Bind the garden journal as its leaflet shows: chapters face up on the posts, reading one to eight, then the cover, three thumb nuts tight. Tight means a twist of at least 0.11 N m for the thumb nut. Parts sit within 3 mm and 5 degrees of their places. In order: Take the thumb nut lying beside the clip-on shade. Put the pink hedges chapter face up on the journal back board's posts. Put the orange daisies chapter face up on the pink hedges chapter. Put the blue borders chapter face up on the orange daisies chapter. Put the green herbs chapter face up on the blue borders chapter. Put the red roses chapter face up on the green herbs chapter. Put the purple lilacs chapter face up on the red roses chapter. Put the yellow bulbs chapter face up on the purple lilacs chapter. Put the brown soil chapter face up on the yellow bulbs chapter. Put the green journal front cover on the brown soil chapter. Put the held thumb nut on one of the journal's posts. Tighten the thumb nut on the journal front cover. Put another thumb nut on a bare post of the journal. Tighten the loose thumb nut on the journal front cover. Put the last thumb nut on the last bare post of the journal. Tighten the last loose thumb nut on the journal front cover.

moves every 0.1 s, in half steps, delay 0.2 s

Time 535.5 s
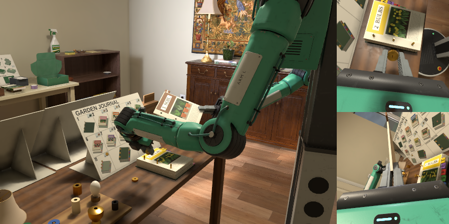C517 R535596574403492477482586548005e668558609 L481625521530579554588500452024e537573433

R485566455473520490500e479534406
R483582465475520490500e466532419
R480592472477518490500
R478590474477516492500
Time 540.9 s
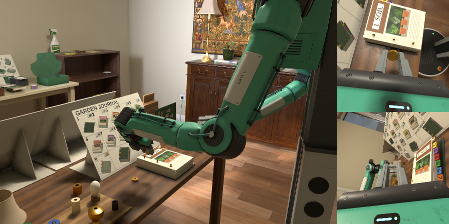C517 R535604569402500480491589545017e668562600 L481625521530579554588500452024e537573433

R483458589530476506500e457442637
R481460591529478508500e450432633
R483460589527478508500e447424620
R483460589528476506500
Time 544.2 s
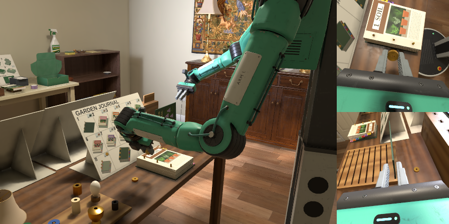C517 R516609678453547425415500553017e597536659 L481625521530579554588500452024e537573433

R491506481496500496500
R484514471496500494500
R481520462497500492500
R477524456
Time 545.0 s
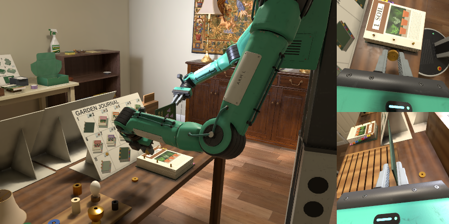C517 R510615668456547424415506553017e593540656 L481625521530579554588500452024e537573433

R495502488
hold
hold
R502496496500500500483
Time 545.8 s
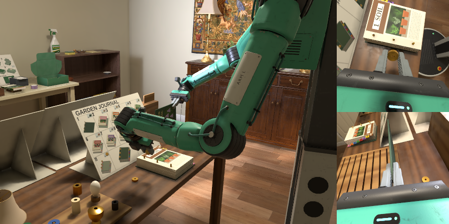C517 R507618663456547424416507553004e592542654 L481625521530579554588500452024e537573433

R502486498
R502472498
R502452496e522474522
R502434494496500502500e530466528
R504416496492500505500
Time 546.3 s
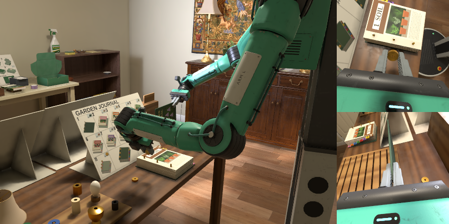C517 R507616663456547424416507553004e595541656 L481625521530579554588500452024e537573433

R502404496487498507500
R500394496483500511500
R500390494481500513500
R503390492479502512500
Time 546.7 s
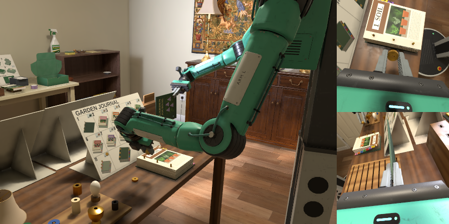C517 R507599663455542422415507553004e603533662 L481625521530579554588500452024e537573432

R505402484477502510500
R519428461478508504500
R529458438476514500500
R540484421474518496500
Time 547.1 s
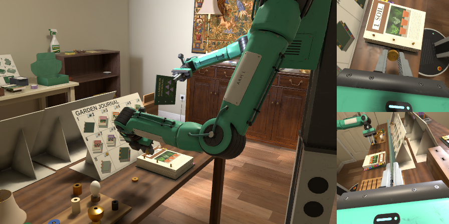C517 R507577661451526417415508553004e611527665 L481625521530579554588500452024e537573433

R545498407475520492500
R548506403475520490500
R547508405473520490500e552478498
R547508405473520490500
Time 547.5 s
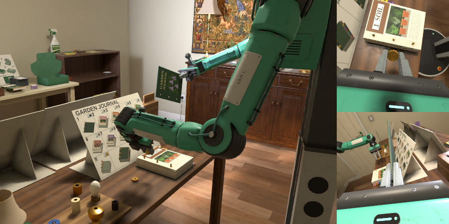C517 R515572645440513421423520561004e627521667 L481624521530579554588500452024e537573433

R547508405475520490500
R547506405475520490500
R550506404475520490500
R550508404475520492500
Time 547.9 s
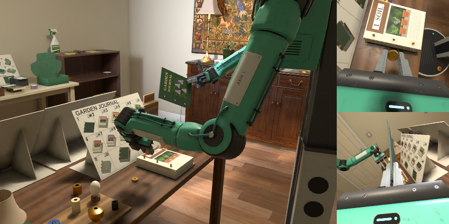C517 R524574625429504430436538567004e638517665 L481625521530579554588500452024e537573433

R545510407475520492500
R533516414473520490500
R522524417473520490500e547572435
R508534424473522490500e540582425
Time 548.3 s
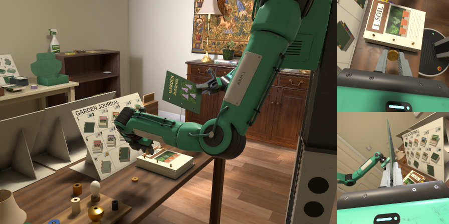C517 R533576608420497440448553567004e650522659 L481625521530579554588500452024e537573433

R497540430473522490500e533588414
R493546431473522490500e527588404
R491546435475522490500e524582398
R491548433475522490500e523576389
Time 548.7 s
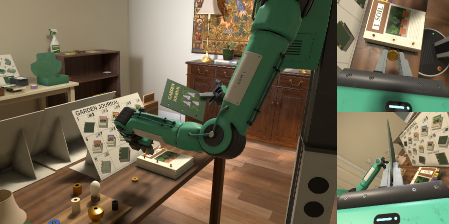C517 R536584589410493458466572560004e659539642 L481625521530579554588500452024e537573433

R493548433473522490500e519568385
R493548435473522490500e515558381
R493550437473522490500e509550382
R490556443473522490500e499544386
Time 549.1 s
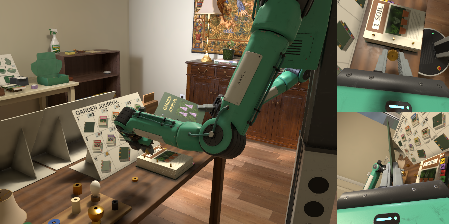C517 R534595575403494475482586549004e664556618 L481625521530579554588500452024e537573433

R486564451475522488500e488538393
R479578466475522488500e473536410
R473590480475520490500
R471592484479518492500
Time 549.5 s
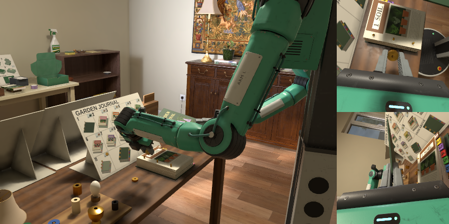C517 R531608563400499493496595532004e664566593 L481625521530579554588500452024e537573433

R473584482483516493500
R481562481487510493500
R487538483492506495500
R495518490
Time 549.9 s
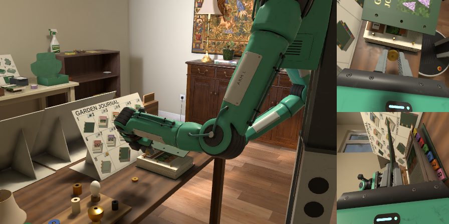C517 R525628558400505507506599516004e654574578 L481625521530579554588500452024e537573433

hold
hold
hold
R502498500500500502500
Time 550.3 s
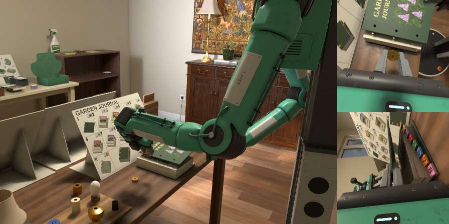C517 R523633556401507509509599512004e650575574 L481625521530579554588500452024e537573433

hold
R500498500
R498498496
R494498494
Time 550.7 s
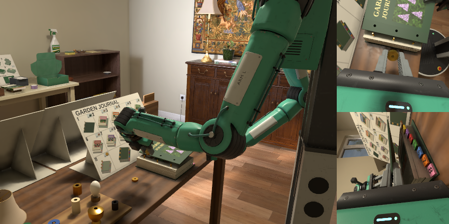C517 R523633556401507509508599512004e650575574 L481625521530579554588500452024e537573433

R495498492
R495500492
R495500492
R494498494
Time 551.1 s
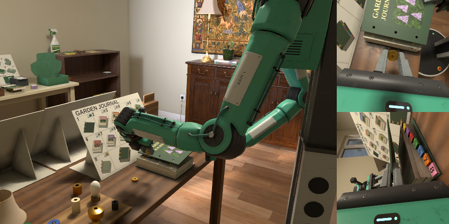C517 R522633555401507509508599512004e649576573 L481625521530579554588500452024e537573433

R494498494
R494500494
R496502494
R498502494
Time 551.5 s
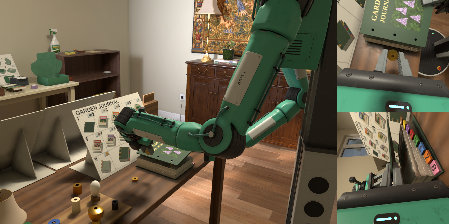C517 R520633553401507509508599512004e648576572 L481625521530579554588500452024e537573433

R500506498e491504507
R502508500
R502510500
R502506500
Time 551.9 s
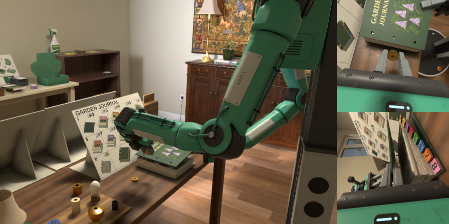C517 R519634552401507509508599512004e646577571 L481625521530579554588500452024e537573433

hold
hold
hold
hold
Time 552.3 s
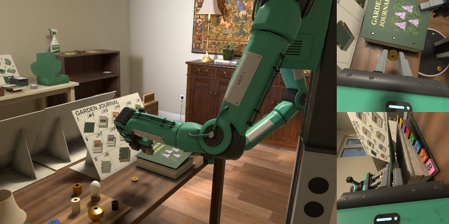C517 R519636552401507509508599512004e645577572 L481625521530579554588500452024e537573433

hold
R502500502
R502500504
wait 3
R504500500
R504504500
R502506500
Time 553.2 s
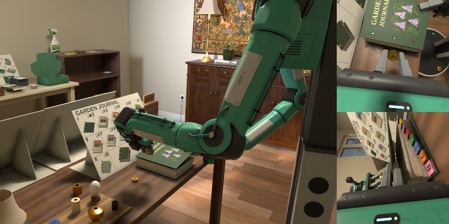C517 R519636552401507509508599512004e645578573 L481625521530579554588500452024e537573433

R502506502500502500514
R502502502500500500506
hold
hold
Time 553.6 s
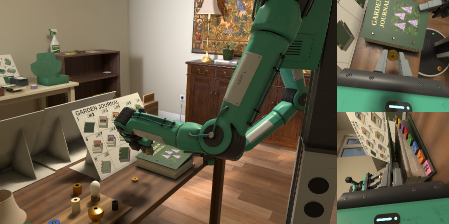C517 R519638552401507509508599512004e644578573 L481625521530579554588500452024e537573433

hold
R508500507
R513498515
R520498526 L500498504498498500500
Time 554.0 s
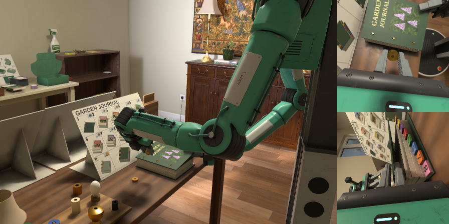C517 R519638552401507509508599512009e644578573 L481625521530579554588500452024e537573433

R523496536 L497500510494492502500
R525490540506496502500 L493502517488486505500
R525484538512492503500 L490502525481480507500
R520472530522484506500 L488502529479476506500
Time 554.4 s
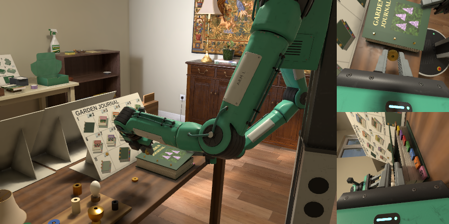C517 R522638556401507509508599512009e647577577 L481625521529579553588500453024e537573433

R514462521533476509500e512484577 L486502529477474508500
R511458517539472509500 L486502529477474508500
R509458517541468509500 L486502529477474508500
R505462510541468509500 L488504527475474506500
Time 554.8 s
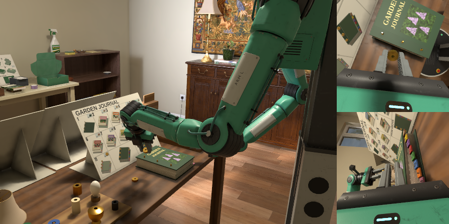C517 R527632564400503498502596529009e651574589 L478626527515588544595498470024e536574439

R499466508541468511500 L492506525476474504500
R488480497541468511500 L498510524478476502500
R475494488543468509500 L502512524476476502500
R465506481543470509500 L504514522476474500500
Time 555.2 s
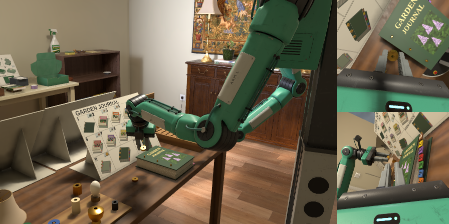C517 R528624567403500475486582556009e651569607 L475627533504595530600499490024e535575448

R462512479541468509500 L504516522476474500500
R462514475541468509500 L505518514476476500500
R462514477541468509500 L505518508478478498500
R462514477543468509500e414490552 L506516502484482499500
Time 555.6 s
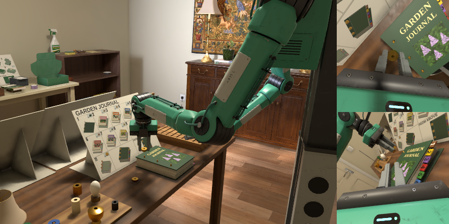C517 R520625563411505454465559573009e639569619 L475631539500599513600499510024e534574460

R462516479543468509500e410484551 L502510498492488499500
R462516477542468507500e406482543 L502504496496494500500
R462518475542470507491e405480537
R466526473538472507500 L502498498
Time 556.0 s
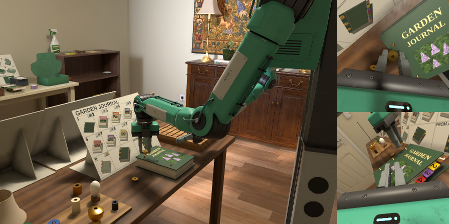C517 R512628559424517438444531577009e622567629 L476635540500600501597500523024e534574467

R470534470534476507500
R478530470524482506500
R486522475516488503500
R495512488
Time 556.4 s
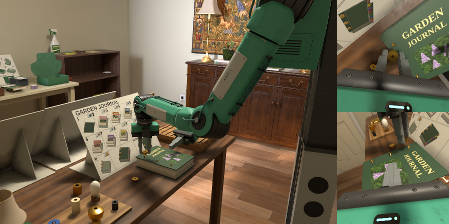C517 R504634553436532430428506569000e603564634 L476635540500600500597500524024e534574467

hold
hold
hold
hold
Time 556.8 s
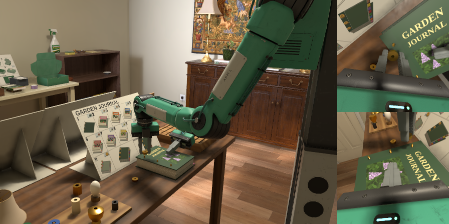C517 R501638550439536429424501565000e597564633 L476635540500600500597500524024e534574467

hold
R502498496 L500498498
R500498496
R500498496 L500498498
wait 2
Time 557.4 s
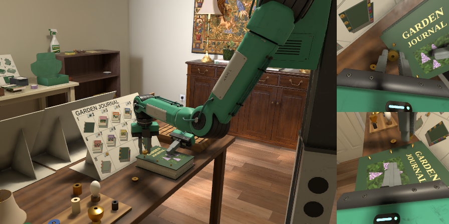C517 R501638550439536429424501565000e597564633 L476635540500600500597500524024e534574467

hold
R502502498
R502510498
R502518498
R502520498
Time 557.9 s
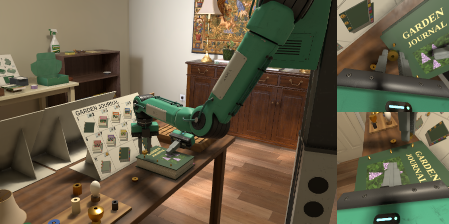C517 R501638550439536429424501565000e597564632 L475635540500600500597500524024e533574468

R502520498
R504524500
R504526502
hold
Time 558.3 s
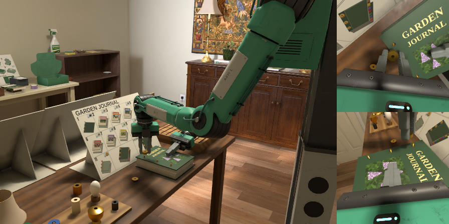C517 R501640549439533428424501565000e597566630 L476635540499600500597500524024e533573468

hold
L498502506
R506528504 L495506512
R508532505 L495508514
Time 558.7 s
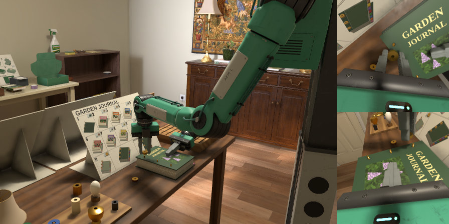C517 R501640549438532428424501565000e598567629 L476635540500600500597500524024e533573468

L495512510
L498510506
L498508504
L498504502
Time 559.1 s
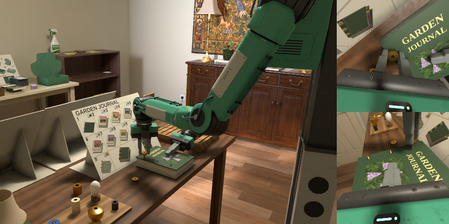C517 R501640549438531428424501565000e598567628 L475637543500600500597500524024e533572471

hold
L500500498
hold
hold
hold
hold
L500502498
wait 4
L498502498500522498500
L498502498500558500500
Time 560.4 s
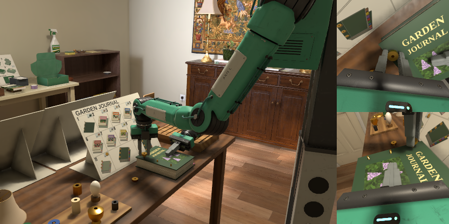C517 R501640549438531428424501565000e598567628 L475638543499600500597500524024e532572472

L498502496500584500500
L498502496502592500500
L498500496502594500500
L498500496500594502500
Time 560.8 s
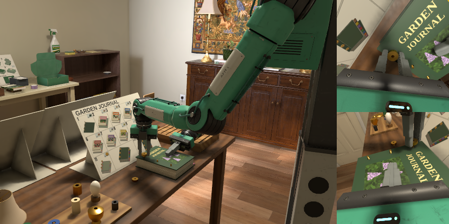C517 R501640549438531428424501565000e598567628 L475639543500600500599500487024e529571470

L498500496500594502500
R508532505 L498502496500594500500
L498502496500594500500
L496502496500592500500
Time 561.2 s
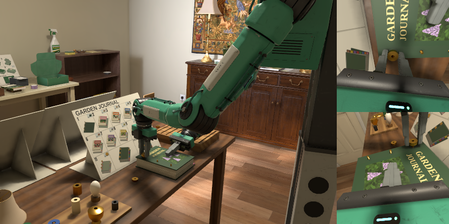C517 R501640549438531428424501565000e598567628 L475639543500600500567500426024e523568466

L496500496500594500500
L496500496500594502500
L496502496502594502500
L496502496502594500500
